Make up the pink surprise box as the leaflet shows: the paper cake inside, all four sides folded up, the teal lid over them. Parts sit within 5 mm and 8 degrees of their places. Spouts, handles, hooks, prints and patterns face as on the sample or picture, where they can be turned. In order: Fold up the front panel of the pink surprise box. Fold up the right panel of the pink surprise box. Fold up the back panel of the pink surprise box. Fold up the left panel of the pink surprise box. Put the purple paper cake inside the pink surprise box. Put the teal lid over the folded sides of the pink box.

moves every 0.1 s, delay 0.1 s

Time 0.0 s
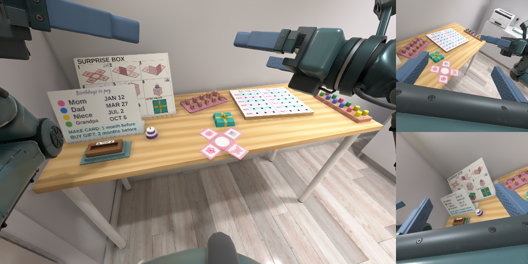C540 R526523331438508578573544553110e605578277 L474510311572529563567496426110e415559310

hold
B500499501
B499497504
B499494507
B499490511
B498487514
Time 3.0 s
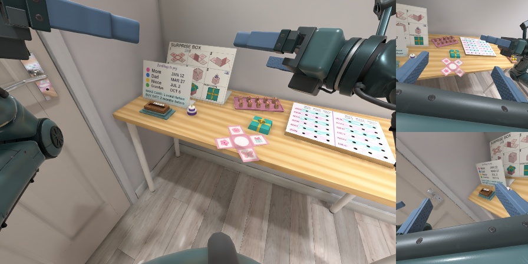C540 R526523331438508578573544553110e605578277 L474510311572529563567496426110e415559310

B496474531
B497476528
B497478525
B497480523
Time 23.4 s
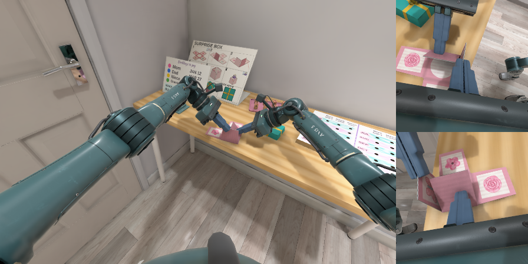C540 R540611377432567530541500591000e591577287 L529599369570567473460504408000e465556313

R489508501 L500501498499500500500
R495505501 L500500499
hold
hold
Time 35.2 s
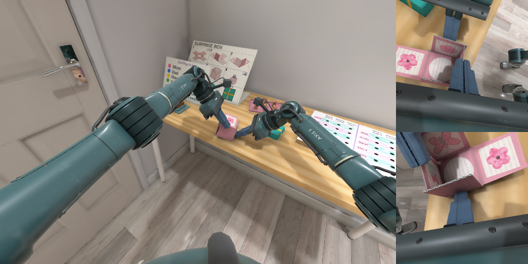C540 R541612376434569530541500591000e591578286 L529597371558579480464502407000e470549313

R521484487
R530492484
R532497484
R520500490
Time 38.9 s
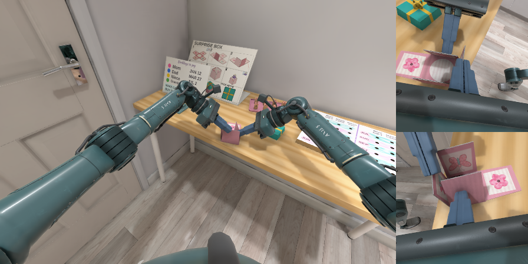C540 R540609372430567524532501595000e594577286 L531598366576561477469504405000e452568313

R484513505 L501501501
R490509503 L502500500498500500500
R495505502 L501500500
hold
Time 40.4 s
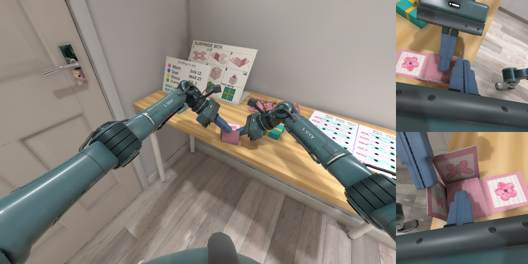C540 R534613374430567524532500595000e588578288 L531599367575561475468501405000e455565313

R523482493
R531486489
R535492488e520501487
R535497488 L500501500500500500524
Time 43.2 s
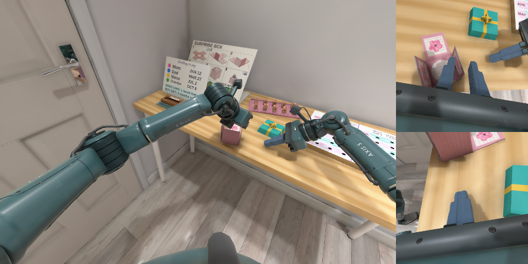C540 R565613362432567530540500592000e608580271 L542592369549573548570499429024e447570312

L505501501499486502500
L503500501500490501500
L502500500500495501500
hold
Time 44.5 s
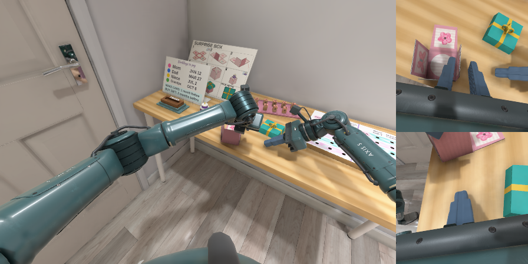C540 R565613362432567530540500592000e608580271 L544597370525576560591502460024e460569311

hold
hold
L500500499500500500476
L500501500
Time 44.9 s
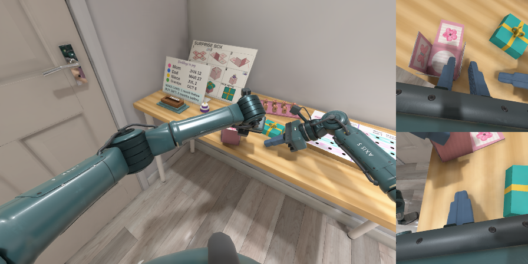C540 R565613362432567530540500592000e608580271 L544599370518577562595503468024e463567311

Le499495502
L500501500
L500500500
hold
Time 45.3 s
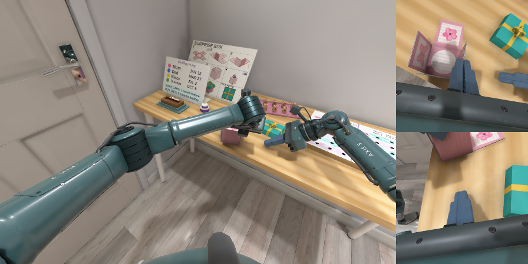C540 R565613362432567530540500592000e608580271 L543599370518577562595503468001e463566311

hold
hold
L500500500500502500500e497496502
L499500498501508499500e487498504
L497500496502514499500
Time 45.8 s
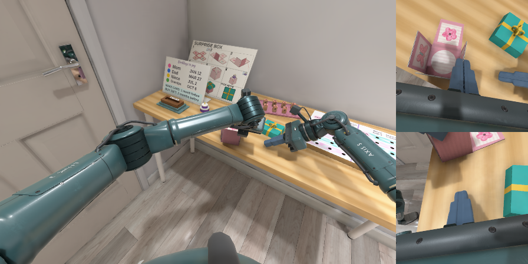C540 R565613362432567530540500592000e608580271 L544599370520576561594503465000e462565312

L495500494502517499500
L495499495502518499500
L495499496502518498500
L495500496501518498500
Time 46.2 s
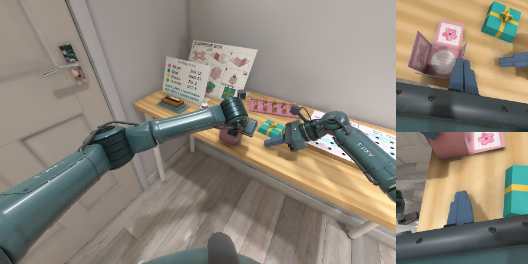C540 R565613362432567530540500592000e608580271 L542599368537574556582504442000e451567313

L494500496501518499500
L494499497501518499500
L494500498501518498500
L494500498501517498500
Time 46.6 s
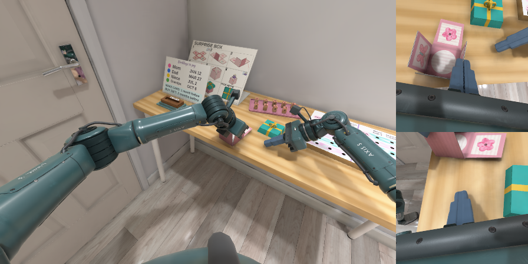C540 R565613362432567530540500592000e608580271 L539599366552572545563503422000e441567313

L494499498501517498500
L493499499501518498500
L492500500501518498500
L493499500501518498500
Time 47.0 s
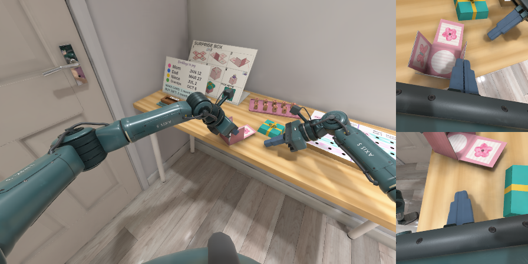C540 R565613362432567530540500592000e608580271 L536599365565570530540503408000e435568313

L493499501501518498500
L493500501501518497500
L493500501501518497500
L493500502501518498500
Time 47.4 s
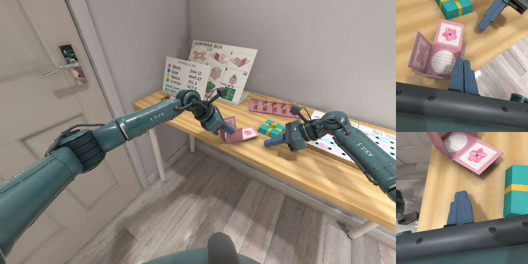C540 R565613362432567530540500592000e608580271 L533599366573567512514503401000e433569312

L494500503500518498500
L495499503500518498500
L494499504500518498500
L494500505500518498500
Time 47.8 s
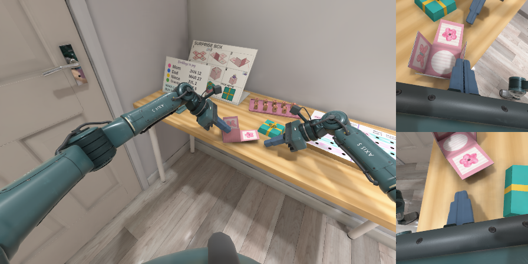C540 R565613362432567530540500592000e608580271 L530598367575565491486503401000e440568313

L496500505500515498500
L497500504500512498500
L497500503500509499500
L498501501500505500500
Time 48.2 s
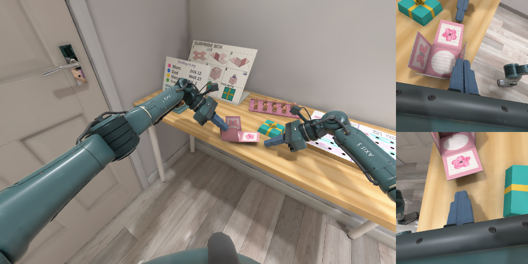C540 R565613362432567530540500592000e608580271 L528598369574562474465503406000e455561315

hold
hold
hold
hold
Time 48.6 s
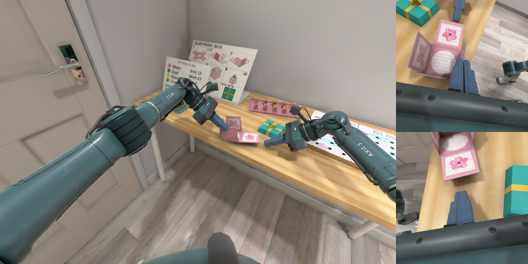C540 R565613362432567530540500592000e608580271 L528598369573562472462503407000e462556314

hold
R491502501
R482503502
R479498503501500500500
R480490505 L500500500501501501500
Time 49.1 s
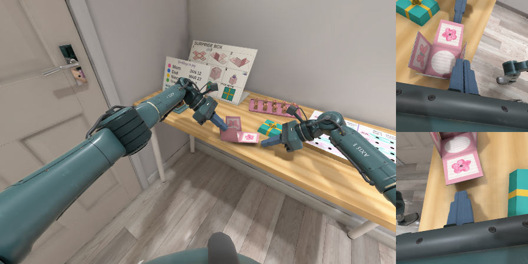C540 R562614362432567529540500592000e607581272 L528598369573563472462503407000e462556314

R482482506 L503499499503501505500
R481477507 L505500498504501509500
R479483510 L506501497504500511500
R479493511 L507501497504500511500
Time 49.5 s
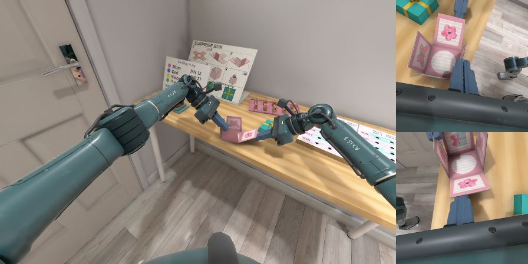C540 R553607365432567530540500592000e605579276 L529598369568569474461503408000e461556314

R484499510 L504501499503500507500
R489501507
R492504506
R491506508
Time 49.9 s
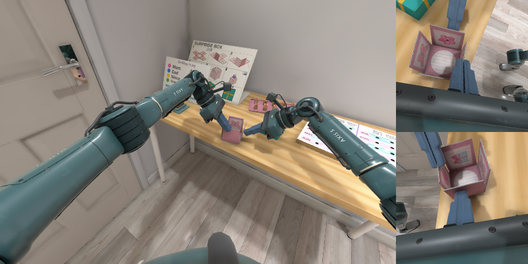C540 R546605369432567530540500592000e600578280 L530599368560577477461503408000e462555314

R485511512 L500501499
R478516514 L500501500
R479517512 L500502502499500501500
R484515508 L501501500497501501500
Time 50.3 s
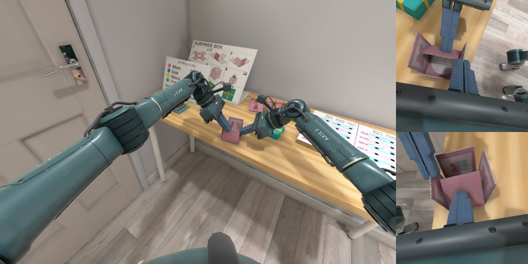C540 R539610374432567530540500592000e593578285 L530599368560577477461503408000e462555314

R492508503
R497503501
hold
R499502500
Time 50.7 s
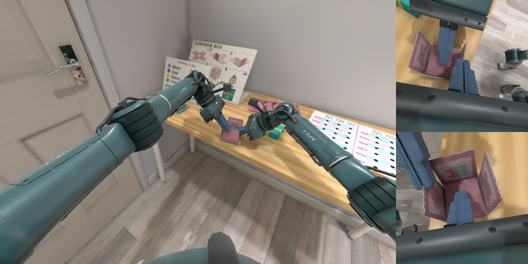C540 R535614376432567530540500592000e589579287 L530599369559577476461501408000e470551312

hold
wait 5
R500500499
R505492497
R511484495
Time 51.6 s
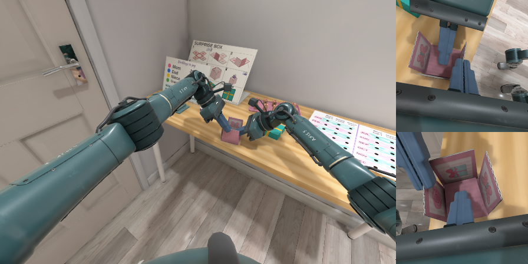C540 R535613375432567530540500592000e589579287 L530599368559577475461501408000e470551312

R522482491
R530486487
R534492485
R533496485 L500500500500500500524
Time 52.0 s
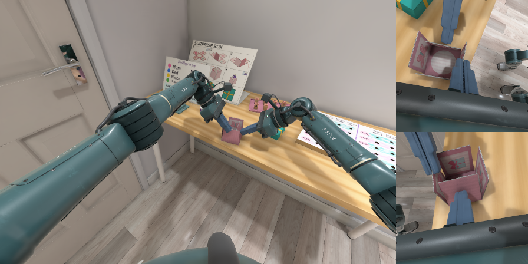C540 R546606371432567530540499591000e597578283 L530599368559577475460501408000e470551312

R529495488
R522491490
R515488493
R510486496e505497497
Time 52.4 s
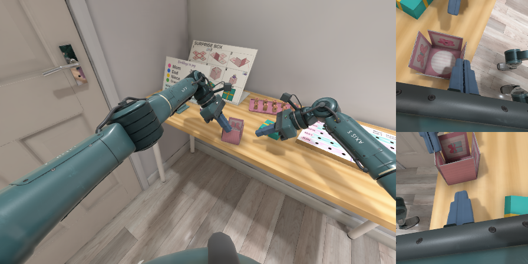C540 R557603366432567530540499592000e605577277 L530599368559577475460501408005e470551312

R507484497e503496500 L500495501
R504484498 L500488501e493497502
R503486499 L500483500e487498505
R501489499 L499483500
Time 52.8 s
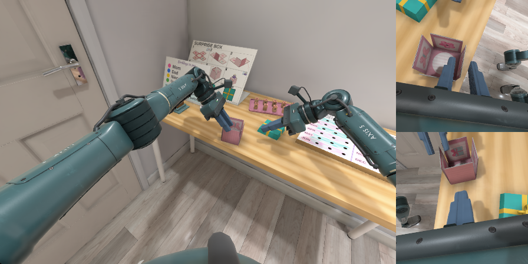C540 R560596365432567530540499592000e607575276 L530596368559577475460501408024e469550313

R501494500 L501488500
hold
L500500500
hold
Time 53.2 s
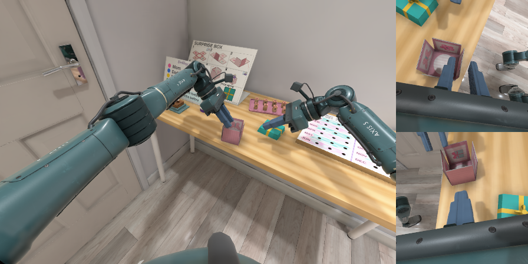C540 R560594365432567530540500592000e608573276 L530592368559577475461501408024e466549314

hold
R500492500 L500490501500496500500
R500484499 L500479501500492500500
R499480499 L499467500500489499500
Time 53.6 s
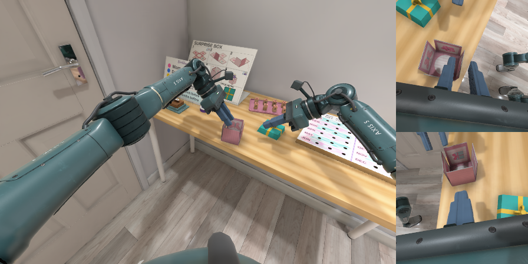C540 R560592365432567530540500592000e608573276 L530589369560577478464501407024e463550315

R500481500 L501458501500486499500
R500489500 L500454501500484499500
R500496500 L500454501500484499500
L500454501500484498500
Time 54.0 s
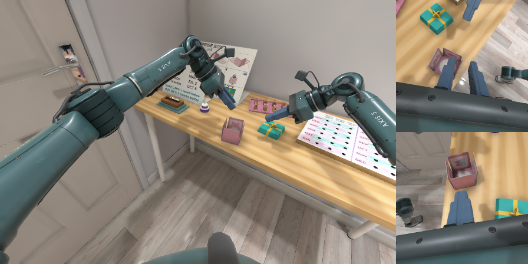C540 R560585365432567530540500592000e609570277 L530570369564576492486501401024e449547317

L501454501500484498500
L500454501500484499500
L500456501500484499500
L500464501500487499500
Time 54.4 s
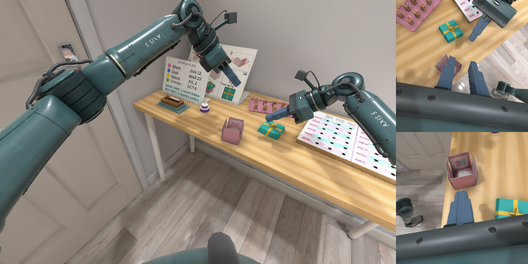C540 R560585365432567530540500592000e609570277 L531550369566575509511502401024e443538317

L500475501500491499500
L500488500
L500497500500499500500
hold
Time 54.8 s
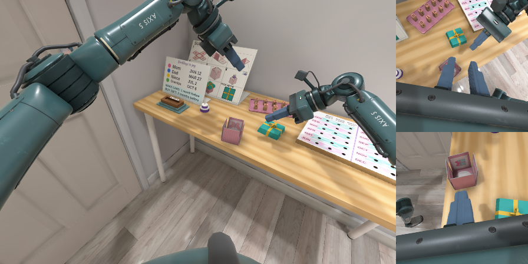C540 R560585365432567530540500592000e609570277 L531541369566574516522502402024e442532317

L500500500
hold
B502503497
B505507492
B508512487
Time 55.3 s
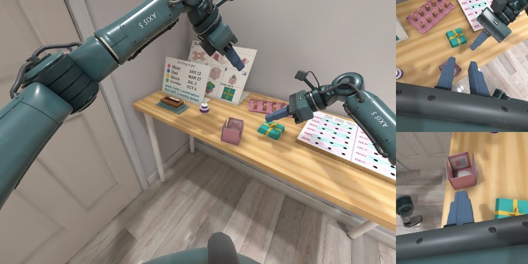C540 R560585365432567530540500592000e609570278 L531541369565574516522502402024e442532316

B511516482
B514520477
B517524472
B520527468
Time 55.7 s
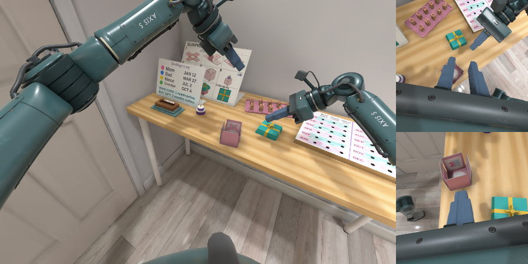C540 R560585365432567530540500592000e609570278 L530541369565574516522502402024e442532315

B522530465
B524532463
B525534461
B525535460
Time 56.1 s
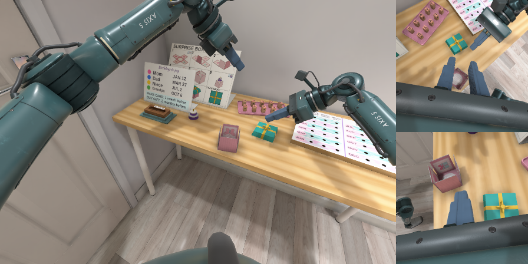C540 R560585365432567530540500592000e610570278 L531541369565574516522502402024e442532314

B526535459
B526535459
B525534460
B524533462
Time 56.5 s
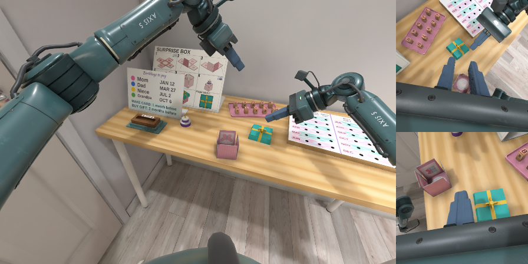C540 R560586365432567530540500592000e609570277 L531541369565574516522502402024e442532314

B523530464
B521528467
B518525471
B515522475
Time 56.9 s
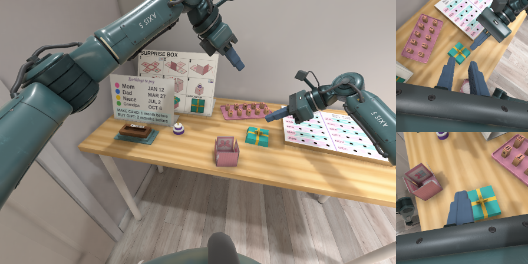C540 R560586364432567530540500592000e609570277 L531541369565574516522502402024e442532315

B512518480
B509513485
B506508490
B503504495
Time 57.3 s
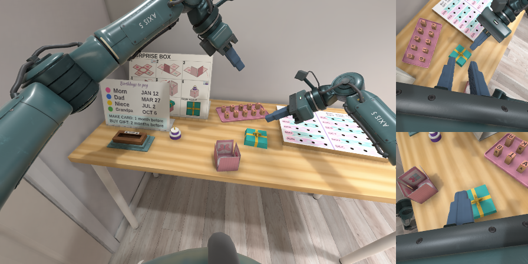C540 R560585365432567530540500592000e609570277 L531541369566574516522502402024e442532316

hold
hold
hold
hold
R498505504500500500540 L493508501500502502520
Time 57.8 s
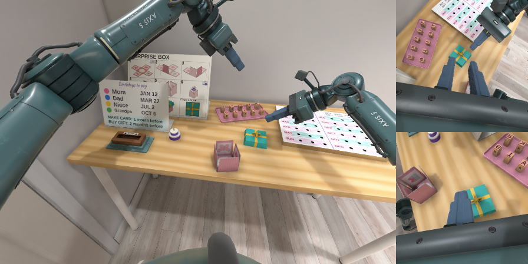C540 R560585365432567530540500592000e609570277 L531541369565574516522502402024e442532317

R496511509500500500540 L484516502500505504500
R494517514500500500540 L475526504501507507500
R493520517500500500534 L469533505501509509500
R494518515 L467536505501510509500
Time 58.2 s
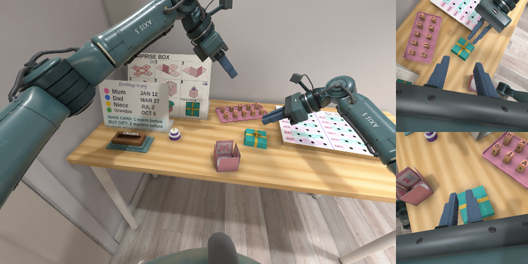C540 R559590368432567530540500592019e606571280 L524547370562578513515504401044e438534317

R495513511 L466535505501511509500
R497506505 L466535504501511509500
L466536504501510510500
R500500500 L466536504501510510500
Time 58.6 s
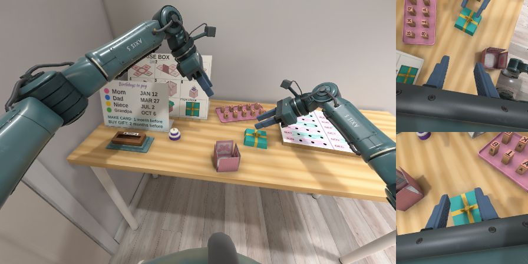C540 R557596373432567530540500592044e601572283 L509563373552585505498507400044e432540317

L466535505501510509500
L466535505501510509500
L466535505501510510500
L466535505501510510500
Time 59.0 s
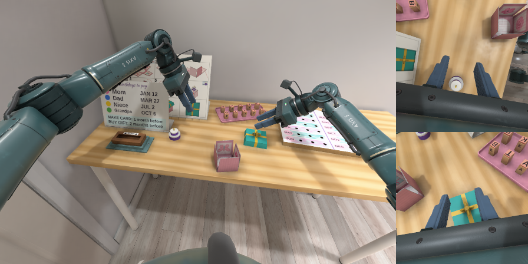C540 R557596373432567530540500592044e601572283 L494579375539592499482507402044e428544316

L467534505501509509500
L473528503500507507500
L481519503500505506500
L491510501501503503500
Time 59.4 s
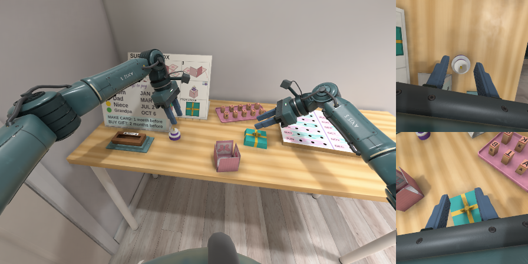C540 R557596373432567530540500592044e601572283 L480593377526596496468504405044e426548315

L498503500
R500500500
hold
hold
hold
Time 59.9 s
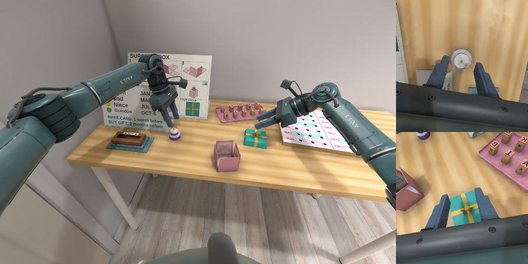C540 R557596373432567530540500592044e601572283 L477596377524597496465504406044e426549315

R501511500499494498500 L499509500500505505500
R502520499498488496497 L499519500500510510497
R502521499498490496500 L500522500500509509500
R501518499499494497497 L499519500501506505500
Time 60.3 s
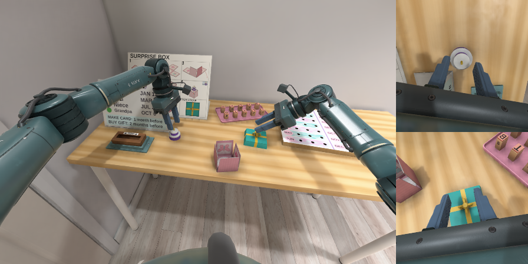C540 R557601373431569521530500595041e598570286 L477601377514599494457501410041e429549316

R500516499 L499517499
R500514500 L500515499
R501509500 L500509500
hold
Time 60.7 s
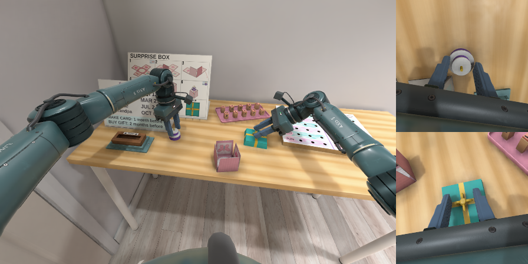C540 R557608372432571519527500596038e595571288 L477608377511599494453500412041e431552316

hold
R500499500500500500497 L501499500500500501497
R500500500500500500496 L501499500500500501496
L500500500500500500500
R500500500500500500497 L499500500500500500497
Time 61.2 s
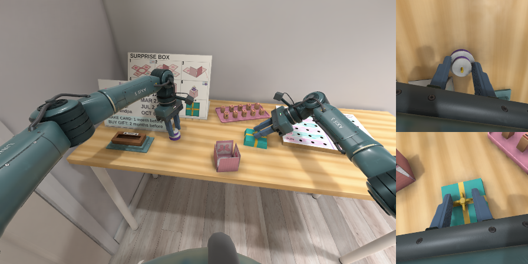C540 R557608372432571519527500596034e595571288 L477608377510599494453500412037e432552316

hold
R500500500500500500497 L500500500500500500497
hold
L500500500500500500497
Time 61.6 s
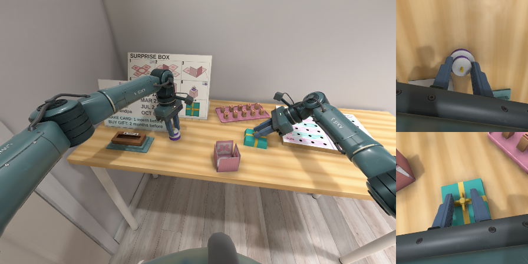C540 R557608372432571519527500596029e595571288 L477608377510599494453500412032e432552316

hold
hold
L500500500500500500496
L500500500500500500509
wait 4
R500494500500499500500 L500494500500501500500
R500487499500497500500 L501488500500502500500
R499481494500496500500 L504480497500503499500
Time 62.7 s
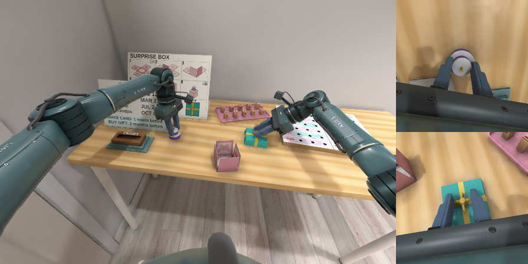C540 R557606372432571518525500597029e595571288 L477607377510599494452500412031e432552316

R498478487500495500500 L509475493500504500500
R496478473500494500500 L518473486500504500500
R493480460500493500500 L529475479500505500500
R492482453500492500500 L534478475500505500500
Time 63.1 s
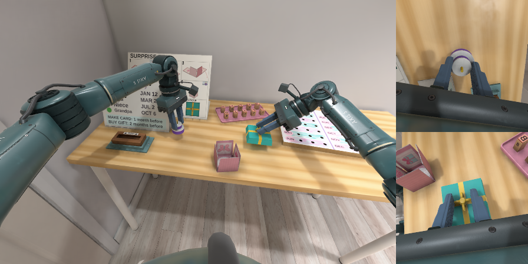C540 R556597364431571512517500599029e600569285 L483596372510599494447500415031e431547316

R492482452500492500500 L537481473499504500500
R492482453500493500500 L538485472499504500500
R491482453499493501500 L538487472500505500500
R491482452499492501500 L538489472500505500500
